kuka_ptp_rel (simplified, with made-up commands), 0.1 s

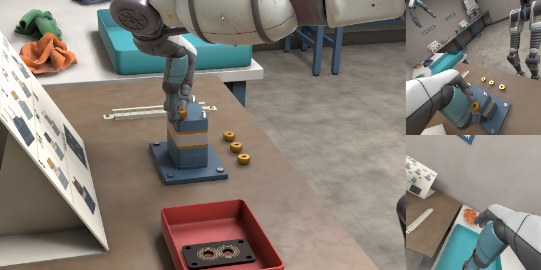R joints 30 106 -4 127 85 -58 42, 546 -430 444, 0 0 -100, 100 0 0, 119, tips 21 -14 152, 30 130 154, 6 130 155. L joints 89 41 -82 74 115 -78 -86, 727 199 132, -1 1 -100, 38 93 1, 13, tips 21 -34 153, 23 -80 154, 9 -56 78. Torso joints 523. Camera 837 1342 585, -12 -91 -40, -99 13 1

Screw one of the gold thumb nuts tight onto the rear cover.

R: PTP_REL {A1 -0.23, A2 -0.04, A3 0.14, A4 -0.15, A5 0.01, A6 0.04, A7 -0.10}
L: PTP_REL {A1 -0.32, A2 2.08, A3 -0.19, A4 3.39, A5 -3.10, A6 6.11, A7 10.54}
L: GRIP(12.6)
